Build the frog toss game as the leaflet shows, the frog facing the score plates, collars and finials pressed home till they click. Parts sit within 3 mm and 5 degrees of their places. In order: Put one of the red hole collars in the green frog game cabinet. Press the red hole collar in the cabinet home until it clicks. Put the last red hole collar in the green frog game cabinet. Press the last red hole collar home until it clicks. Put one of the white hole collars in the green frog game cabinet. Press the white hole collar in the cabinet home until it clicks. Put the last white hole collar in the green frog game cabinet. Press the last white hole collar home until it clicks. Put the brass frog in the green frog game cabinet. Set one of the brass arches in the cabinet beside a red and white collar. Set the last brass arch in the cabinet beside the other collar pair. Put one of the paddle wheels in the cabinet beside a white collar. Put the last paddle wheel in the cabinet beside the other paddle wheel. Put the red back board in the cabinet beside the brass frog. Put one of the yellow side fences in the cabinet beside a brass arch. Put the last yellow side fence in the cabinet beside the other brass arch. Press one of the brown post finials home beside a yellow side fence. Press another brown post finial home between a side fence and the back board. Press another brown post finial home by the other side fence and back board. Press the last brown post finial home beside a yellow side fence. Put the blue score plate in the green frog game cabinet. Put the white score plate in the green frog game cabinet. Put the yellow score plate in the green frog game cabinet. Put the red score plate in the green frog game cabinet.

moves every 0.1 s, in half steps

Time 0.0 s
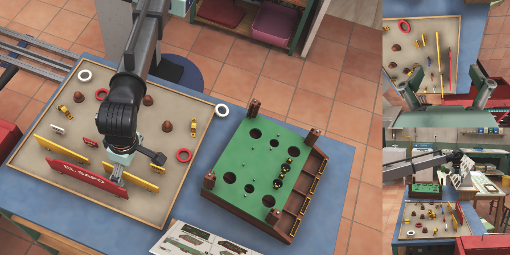C560 R471727352500600500463500407096e473676376

hold
R496506511
R490514529500500500472
R478528559
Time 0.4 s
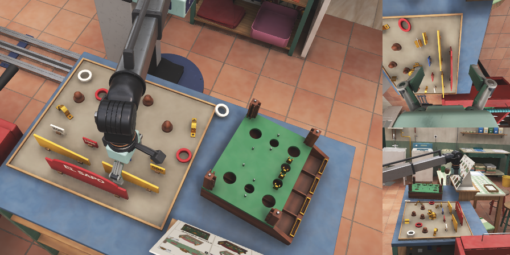C560 R470729355500600500463500407092e473677378

R466542587
R457552612
R453558625
R451562631
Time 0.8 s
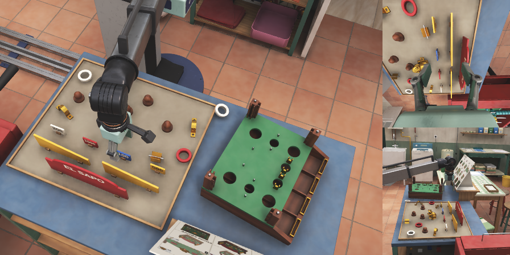C560 R462738374500600500463500407068e467685395

R450562631
R451562631
R451562631
R451562631
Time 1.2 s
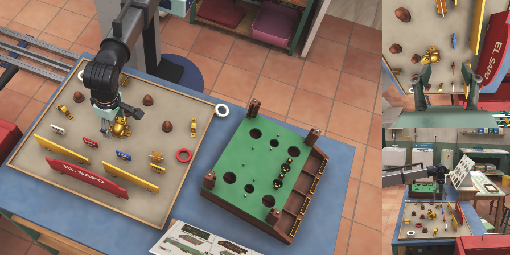C560 R453749397500600500463500407068e460695419

R449562631
R449564633
R451562633
R452560629
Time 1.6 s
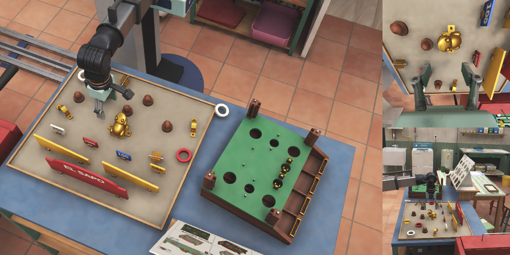C560 R445759418500600500463500407068e452705442

R453558625
R458552608
R466542587
R477530563
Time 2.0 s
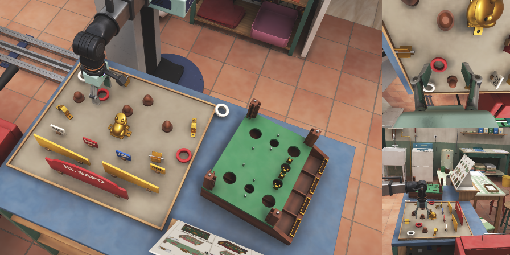C560 R437769439500600500463500407068e447714461

R483520544
R488514530
R492510521
R495506513
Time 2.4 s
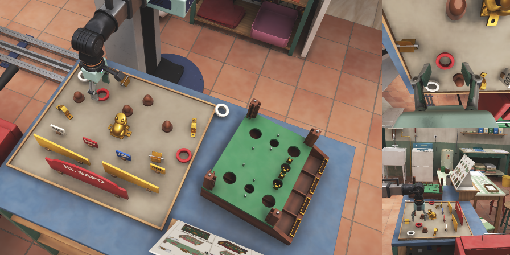C560 R435772444500600500463500407068e445716467

hold
hold
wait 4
R500514502
R500528502
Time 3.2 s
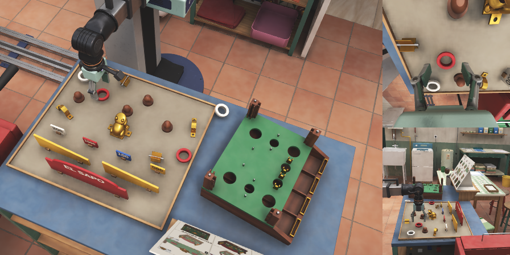C560 R434772445500600500463500407068e445717467

R500534502
R500532500
R500524500
R500518500
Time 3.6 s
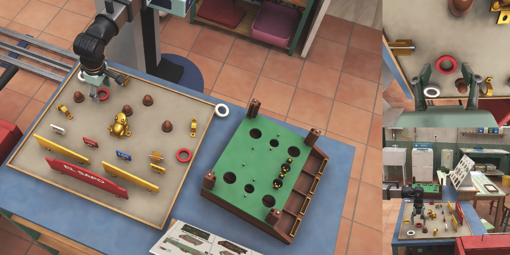C560 R434778445500600500463500407068e445722468

R500510500
hold
hold
R500500500500500500469
hold
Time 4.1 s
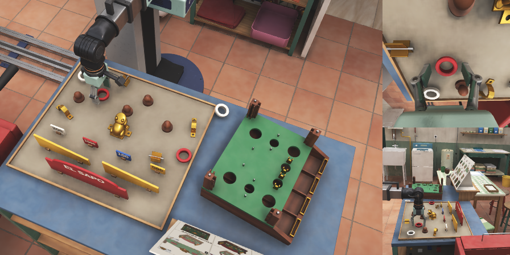C560 R434779445500600500463500407068e445723468

hold
hold
hold
hold
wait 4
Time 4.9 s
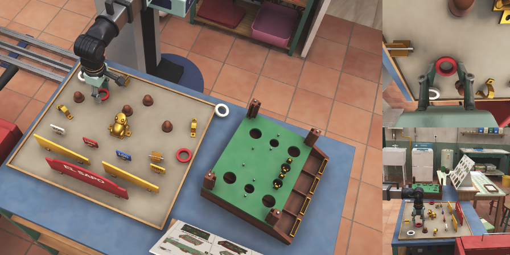C560 R434779445500600500463500407048e445723468

R502478498
R507452495
R527422479
R551406459
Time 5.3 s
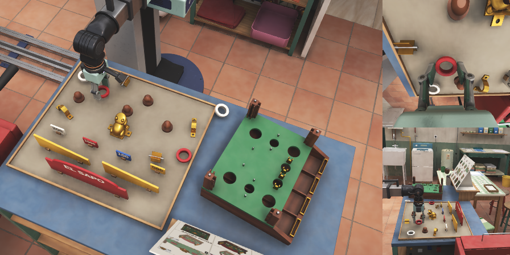C560 R436772444500600500463500407048e446717467

R578406436500498500500
R597414421
R611428412500496498500
R618440407500496498500
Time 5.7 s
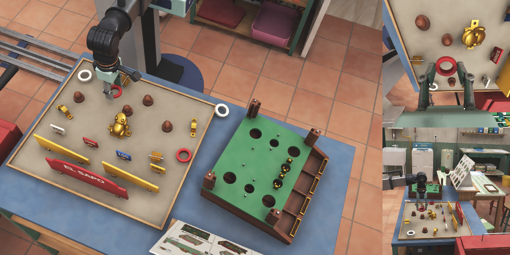C560 R452757432499600500464500407048e459704455

R621448404
R621452404500496500500
R621454404
R621454404498496498500
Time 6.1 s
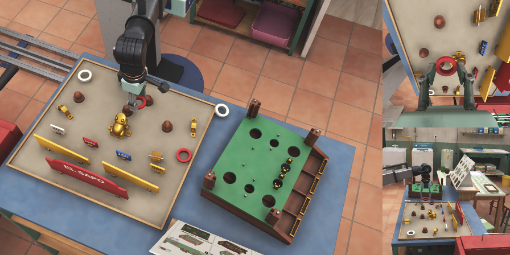C560 R470749417499600500466500406048e477696439

R621454404498496498500
R621454404
R621454404500496500500
R621456404500496500500
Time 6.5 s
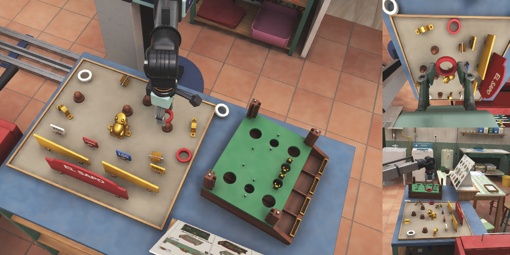C560 R492741400500600500468500405048e495688422

R621456404
R621456404500496498500
R622462402
R622476402498496498500
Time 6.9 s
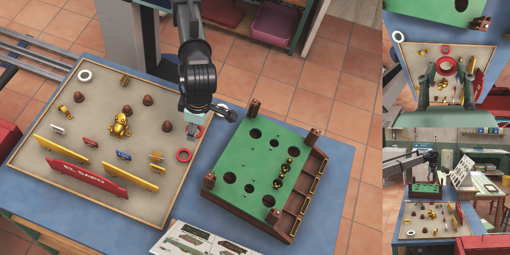C560 R514733383500600500470500405048e514681405

R619510405498496500500
R611544412
R589586430500496500500
R564612447
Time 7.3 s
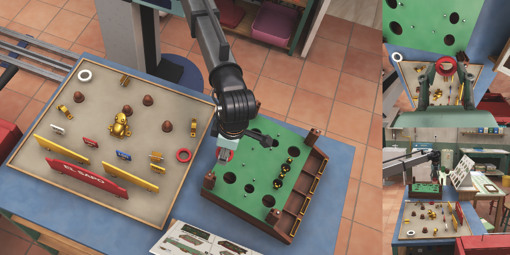C560 R536738366499600500472500404048e532686389

R536612471
R519596485
R509570496
R502550498
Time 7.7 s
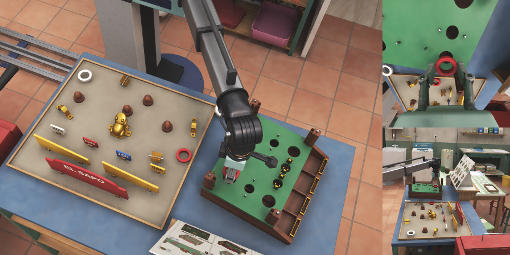C560 R541755362500600500473500404048e536701386

R500532500
R500522500
R500514500
hold
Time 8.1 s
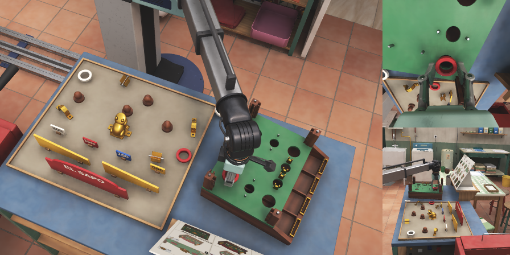C560 R541760361500600500473500404048e536706386

hold
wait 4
R500504500
R502508500
R502512500
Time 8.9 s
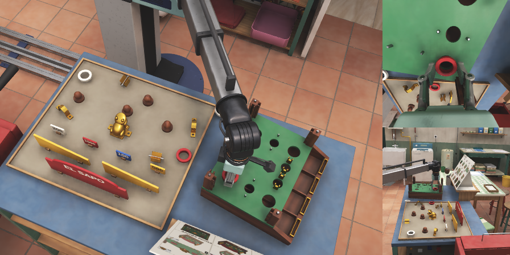C560 R541761362500600500473500404048e536706386

R502514500
R500514500
R500514500
R500516500
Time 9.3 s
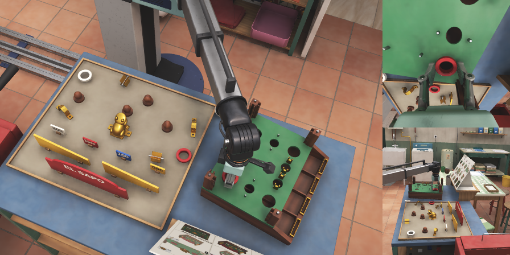C560 R542764362500600500473500404048e536709386

R500518500
R500524500
R500528500
R500530500
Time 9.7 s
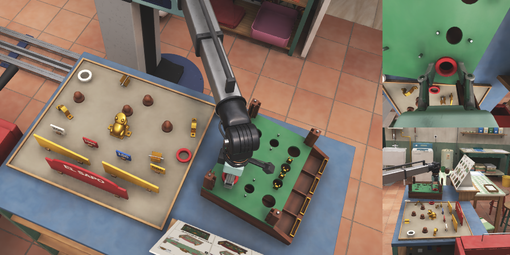C560 R541764362500600500473500404049e536710386

R500522500
R500510500
R500500500
R500496500
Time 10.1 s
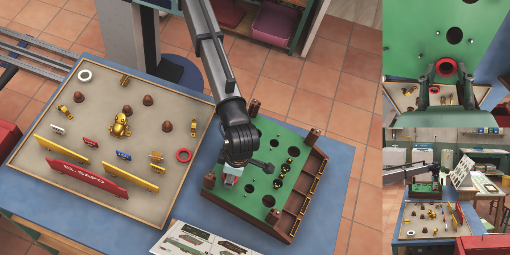C560 R541764362500600500473500404048e536709386

hold
hold
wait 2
R500500500500500500515
hold
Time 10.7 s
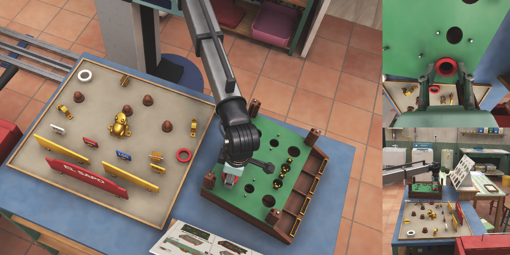C560 R541764362500600500473500404048e536709386

hold
hold
hold
hold
R500496500
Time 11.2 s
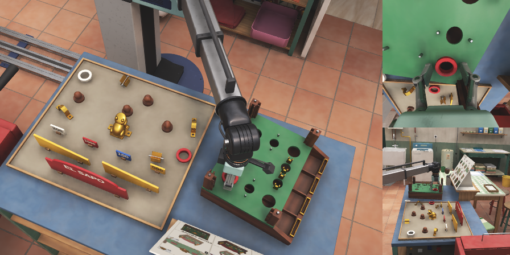C560 R541764362500600500473500404063e536709386

R500488500
R500482500
R500480500
R500484500
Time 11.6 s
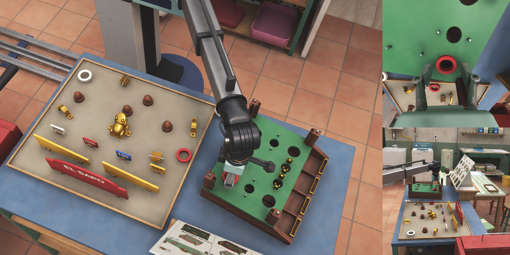C560 R541762362500600500473500404063e536707386

R500490500
hold
hold
R500500500500500500461
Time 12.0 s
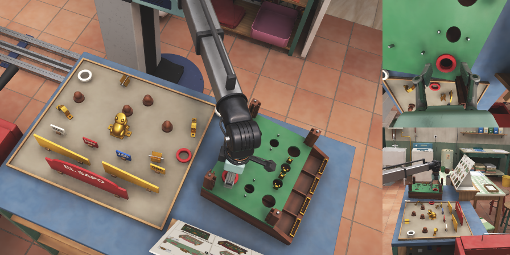C560 R541760362500600500473500404063e536706386

hold
hold
hold
hold
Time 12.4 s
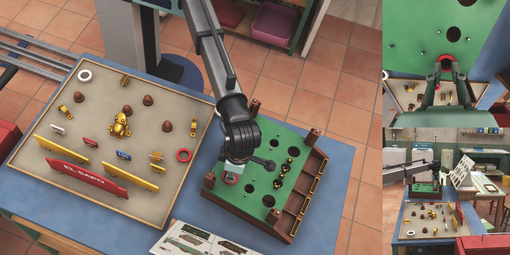C560 R541760362500600500473500404024e536706386

hold
R500502500
R500506500
R500510500
R500512500
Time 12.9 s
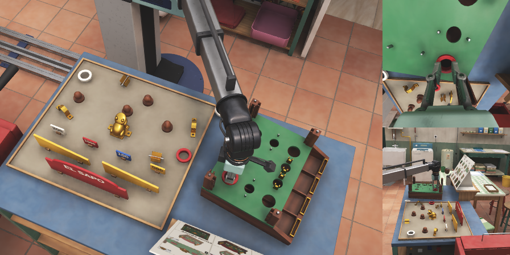C560 R541761362500600500473500404024e536706386

R500512500
R500516500
R500524500
R500532500
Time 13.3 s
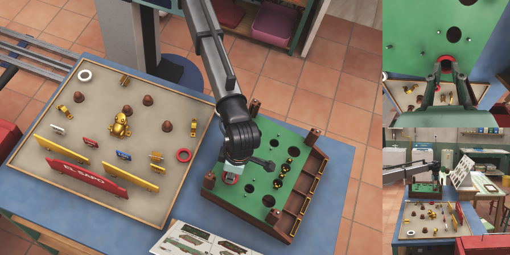C560 R541762362500600500473500404024e536707386

R500536500
hold
R500524498
R500508498
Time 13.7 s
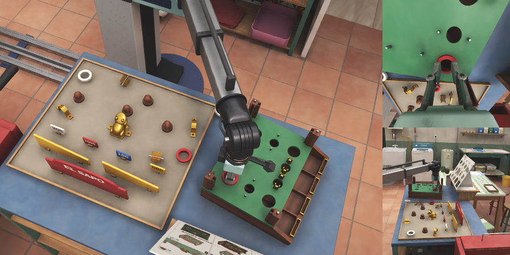C560 R541762362500600500473500404024e536708386

R500500498
hold
R500500500
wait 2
R500500500500500500514
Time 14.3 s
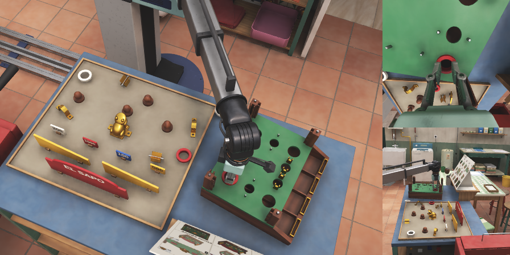C560 R541762362500600500473500404024e536707386

hold
hold
hold
hold
hold
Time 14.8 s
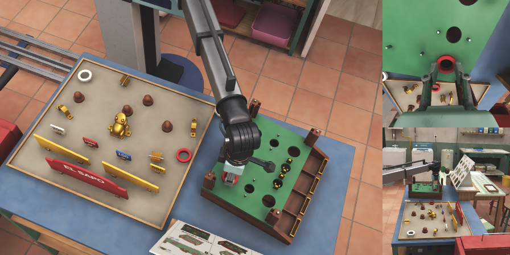C560 R541762362500600500473500404038e536707386

R500486500
R500464500
R495430503
R491394506
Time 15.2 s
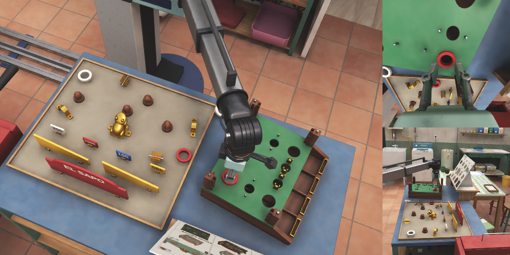C560 R541754362500600500473500404038e536702386

R474374519500502500531
R450372537500506500500
R423412558500508500500
R399472576500510500500
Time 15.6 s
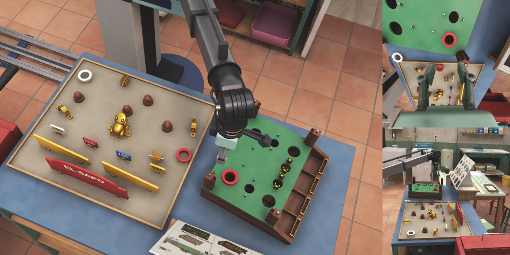C560 R531734369500600500470500405062e529684391

R390534582500510500500
R394578581500510500500
R409606569500508500500
R426626555500506500500
